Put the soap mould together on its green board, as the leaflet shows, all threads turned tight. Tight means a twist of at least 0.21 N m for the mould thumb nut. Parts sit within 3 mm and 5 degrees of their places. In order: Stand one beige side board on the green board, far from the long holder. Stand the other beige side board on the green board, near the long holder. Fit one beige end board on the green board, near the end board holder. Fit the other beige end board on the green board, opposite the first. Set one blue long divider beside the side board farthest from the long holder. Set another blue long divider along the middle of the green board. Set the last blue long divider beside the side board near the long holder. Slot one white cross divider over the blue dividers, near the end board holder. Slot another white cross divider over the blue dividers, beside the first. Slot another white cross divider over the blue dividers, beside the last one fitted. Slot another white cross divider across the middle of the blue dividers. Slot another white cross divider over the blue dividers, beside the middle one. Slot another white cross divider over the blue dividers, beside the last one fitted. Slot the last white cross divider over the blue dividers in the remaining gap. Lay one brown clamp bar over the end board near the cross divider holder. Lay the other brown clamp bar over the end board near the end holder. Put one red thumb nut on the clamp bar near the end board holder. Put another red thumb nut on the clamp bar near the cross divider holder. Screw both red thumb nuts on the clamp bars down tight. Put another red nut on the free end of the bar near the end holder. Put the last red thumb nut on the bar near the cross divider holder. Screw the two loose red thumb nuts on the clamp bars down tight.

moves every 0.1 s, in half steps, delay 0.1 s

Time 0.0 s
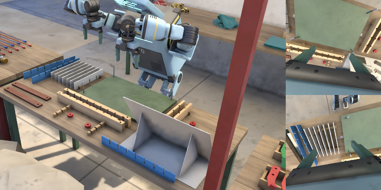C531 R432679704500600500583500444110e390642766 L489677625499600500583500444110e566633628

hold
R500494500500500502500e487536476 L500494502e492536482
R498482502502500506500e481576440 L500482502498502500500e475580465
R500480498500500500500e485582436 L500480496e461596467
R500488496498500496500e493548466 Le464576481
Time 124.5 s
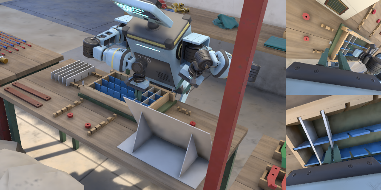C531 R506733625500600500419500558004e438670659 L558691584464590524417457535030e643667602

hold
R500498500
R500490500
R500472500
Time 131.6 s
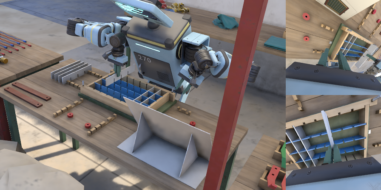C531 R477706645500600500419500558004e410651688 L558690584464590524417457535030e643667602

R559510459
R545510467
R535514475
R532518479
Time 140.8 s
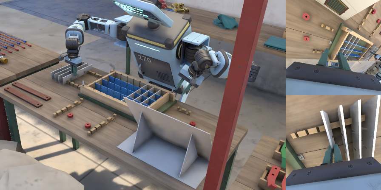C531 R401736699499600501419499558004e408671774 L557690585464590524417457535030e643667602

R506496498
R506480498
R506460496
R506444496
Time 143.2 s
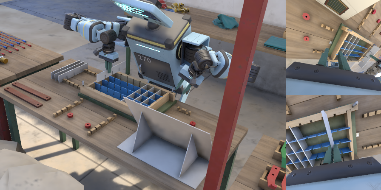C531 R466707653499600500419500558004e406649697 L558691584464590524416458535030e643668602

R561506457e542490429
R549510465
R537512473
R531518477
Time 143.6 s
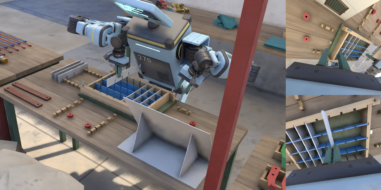C531 R479708644500600500419500558004e414648684 L558691584464590524417457535030e643667602

R528522479
R524528483
R520532488
R512532492
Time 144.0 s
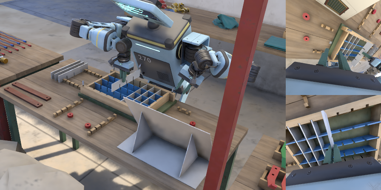C531 R484713640500600500419500558004e418650679 L558691584464590524417457535030e643667602

R506526496
R502516498
hold
hold
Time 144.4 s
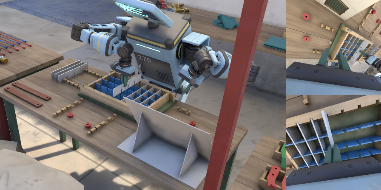C531 R486718639500600500419500558004e419653676 L558691584464590524417457535030e643667602

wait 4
R500502500
R500504500
R500506500
R500510500
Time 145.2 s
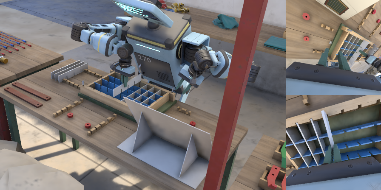C531 R486719639500600500419500558004e419654676 L558691584464590524417457535030e643667602

R500512500
R500512500
R500510500
R500510500
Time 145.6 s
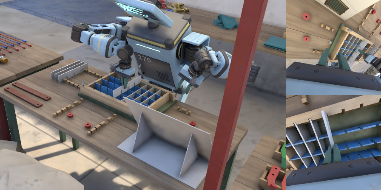C531 R486721639500600500419500558004e419655676 L558691584464590524417457535030e643667602

R500510500
R500510500
R500512500
R500512500
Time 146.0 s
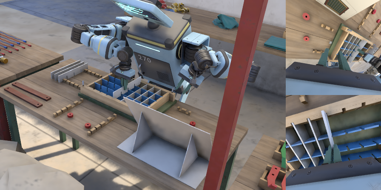C531 R486724639500600500419500558004e419656675 L558691584464590524417457535030e643667602

R500510500
R500510500
R500512500
R500512500
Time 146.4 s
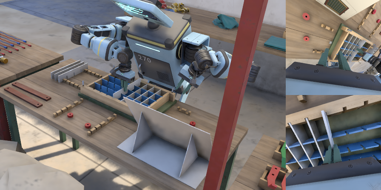C531 R486726639500600500419500558004e419658675 L558691584464590524417457535030e643667602

R500510500
R500510500e502500498
R500510500
R500510500
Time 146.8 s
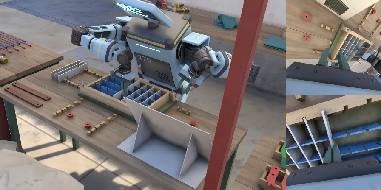C531 R486729639500600500419500558004e419659675 L558691584464590524417457535030e643668602

R500510500
R500512500
R500512500
R500510500
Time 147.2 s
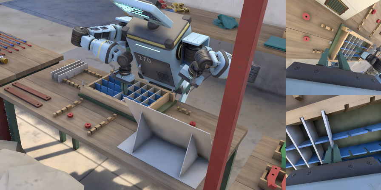C531 R486731639500600500419500558004e419660674 L558691584464590524417457535030e643668602

R500508500
hold
R500502500500500500500
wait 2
R500504500500500500517
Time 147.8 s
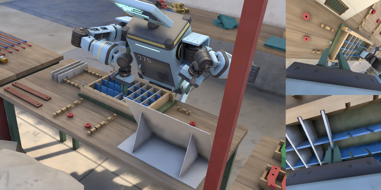C531 R486733639500600500419500558004e419661674 L558691584464590524417457535030e643668602

hold
hold
hold
R500490500
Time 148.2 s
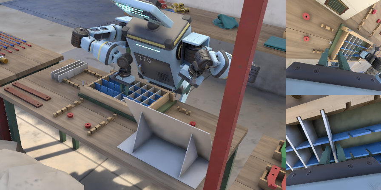C531 R486733639500600500419500558021e419662674 L558691584464590524417457535030e643668602

R500470500
R490456506500500500497
R471452523
R445458539
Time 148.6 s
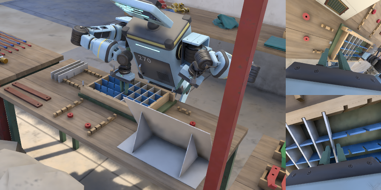C531 R485728639500600500419500558018e418659676 L558691584464590524417457535030e643668602

R419478556e440484589
R404496568e435496610
R402502572e439506623
R402502572e449512631
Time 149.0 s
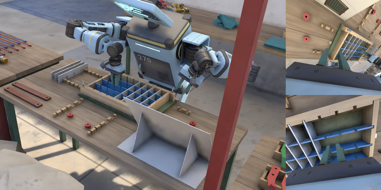C531 R468722651500600500419500558018e406655694 L558690584464590524417457535030e643667602

R400498570e463512637
R400500570e473516645
R400500570e489520642
R400500572e503522640
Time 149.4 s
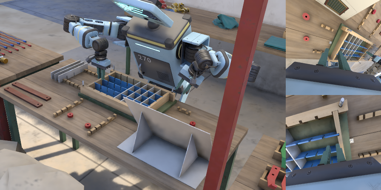C531 R444722669500600500418500558018e396660733 L558691584464590524417457535030e643667602

R400500570
R400500570
R400500570
R400500570
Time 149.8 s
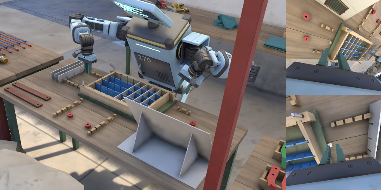C531 R424722683500600500419500558018e400664756 L558691584464590524417457535030e643667602

R402500568
R409502564
R423504554
R441508539
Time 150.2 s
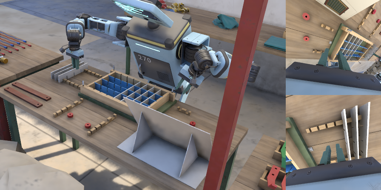C531 R403722698501600500419500558018e408670774 L558691584464590524417457535030e643667602

R463514523
R480516510
R494512504
R500504502
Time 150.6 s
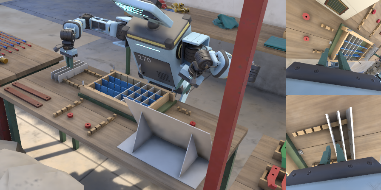C531 R394725704500600501419500558018e410671779 L558691584464590524417457535030e643667602

hold
hold
hold
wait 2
R500514500
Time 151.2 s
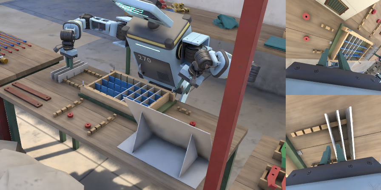C531 R394726705500600501419500558018e411671779 L558691584464590524417457535030e643667602

R500530500
R500538500
R500538500
R500532500
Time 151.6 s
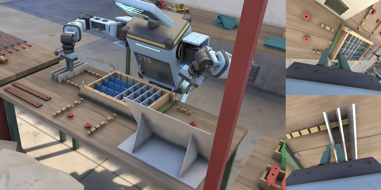C531 R394732705500600501419500558018e410671779 L558691584464590524417457535030e643667602

R500524500
R500514500
hold
hold
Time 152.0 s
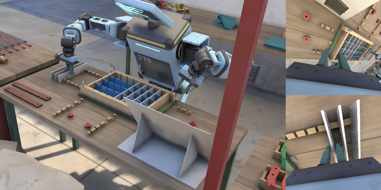C531 R394737705500600501419500558018e410671778 L558691584464590524417457535030e643667602

R500498500500500500482
hold
R500500500
hold
R500498500
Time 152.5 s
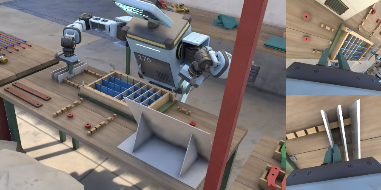C531 R394736705500600501419500558004e410671778 L558691584464590524417457535030e643667602

R500482500
R500462500
R500446500
R502438498
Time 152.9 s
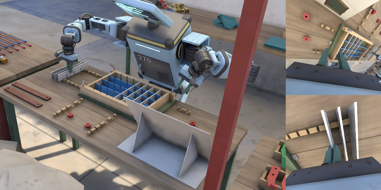C531 R394732705500600501419499558004e411671779 L558691584464590524417457535030e643667602

R506436494
R512440492
R520444486
R528448481
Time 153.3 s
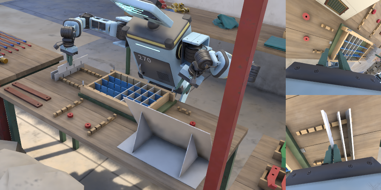C531 R395719704500600501419500558004e410670778 L558691584464590524417457535030e643667602

R537454473
R547464467
R561476455
R575484446e473474445 Le500502500
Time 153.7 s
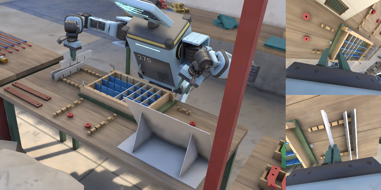C531 R405708697500600501419499558004e405667770 L558691584464590524417457535030e643667602

R583492442e474466435
R585496440e483480462 Le502496502
R587502440e474470415
R587500438e478460398
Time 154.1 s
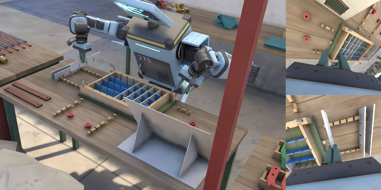C531 R421706685500600500419500558004e401662759 L558691584464590524416458535030e643668602

R585500438
R585500440
R585500440
R585500440e511468386
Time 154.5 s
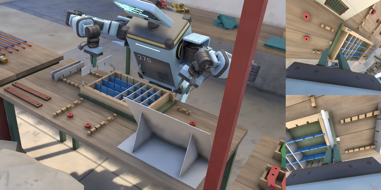C531 R442706670499600501419499558004e398653729 L558691584464590524417458535030e643667602

R585500440e521468385
R581500442e528472393
R571504448
R559508459
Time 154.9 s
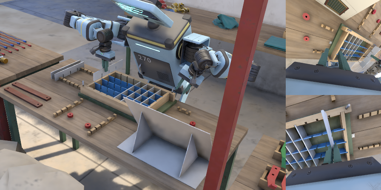C531 R458706659500600500419500558004e402647710 L558691584464590524417458535030e643667602

R547510467
R537512473
R531516477
R528522479
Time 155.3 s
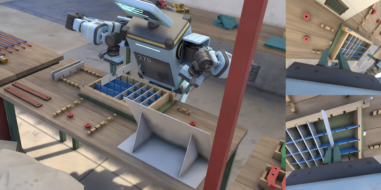C531 R470709650500600500419500558004e409647694 L558691584464590524417458535030e643667602

R524528483
R518532488
R512532492
R506528496
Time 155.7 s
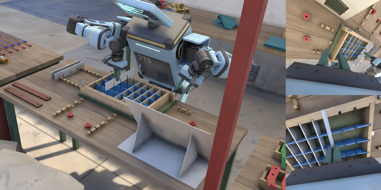C531 R475715647500600500419500558004e411649688 L558691584464590524417458535030e643667602

R502516500
hold
hold
hold
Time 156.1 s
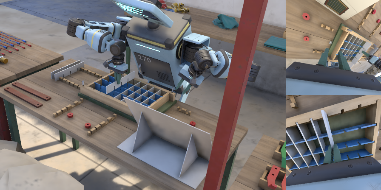C531 R475718647500600500419500558004e411651687 L558691584464590524417457535030e643667602

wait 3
R500500500
R500504500
R500508500
R500510500
R500510500
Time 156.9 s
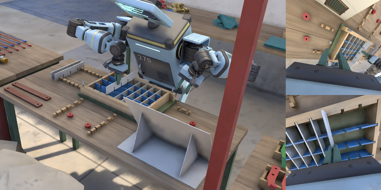C531 R475720647500600500419500558004e411652687 L558691584464590524417457535030e643667602

R500510500
R500510500
R500512500e502498498
R500512500e502498498
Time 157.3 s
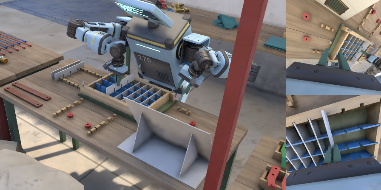C531 R475722647500600500419500558004e411653686 L558691584464590524417457535030e643667602

R500510500
R502510500
R500510500
R500512500
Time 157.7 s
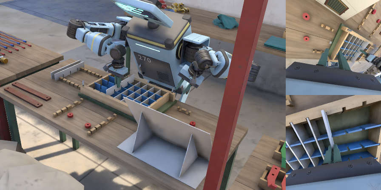C531 R476725646500600500418500558004e411654686 L558691584464590524417457535030e643667602

R500512500
R500510500
R500510500
R500510500
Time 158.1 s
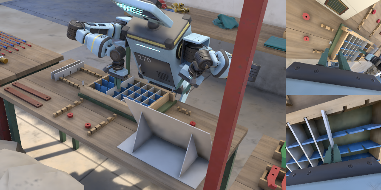C531 R475727646500600500418500558004e411656685 L558691584464590524417457535030e643667602

R500512500
R500512500
R500510500
R500510500
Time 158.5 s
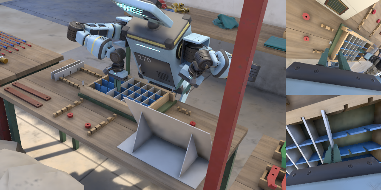C531 R475730647500600500419500558004e411657685 L558691584464590524417457535030e643667602

R500510500
R500510500
R500512500
R500510500
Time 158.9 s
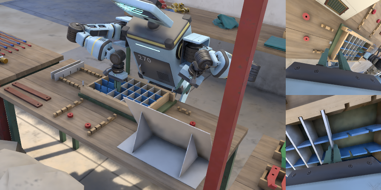C531 R475732646500600500419500558004e411658685 L558691584464590524417457535030e643667602

hold
hold
R500502500500500500517
hold
hold
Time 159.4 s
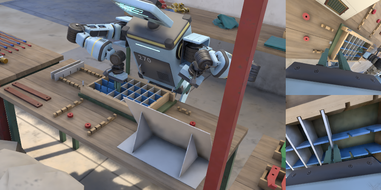C531 R475733647500600500419500558014e411659684 L558691584464590524417457535030e643667602

hold
R500492500
R500472500
R492456506500500500497
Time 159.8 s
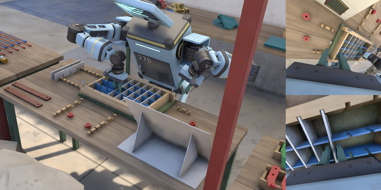C531 R475732646500600500419500558021e411659684 L558691584464590524417457535030e643667602

R472452521
R447458535
R423478554e456486597
R407496566
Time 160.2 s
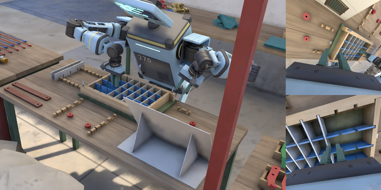C531 R469723651500600500419500558018e407654693 L558691584464590524417457535030e643667602

R404500570
R404500568
R404500568e483520638
R402500568e497522636
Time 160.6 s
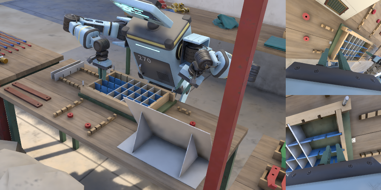C531 R448722666500600500419500558018e397657722 L558691584464590524417457535030e643667602

R402500568e509526632
R402502570e519532630
R404500568e529532617
R404500568
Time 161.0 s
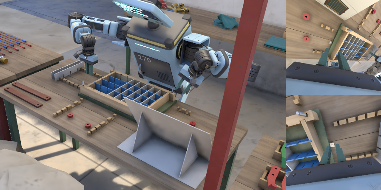C531 R427722681500600500419500558018e399663753 L558690584464590524417457535030e643667602

R402500568
R402500568500500502500
R405500566
R413500560
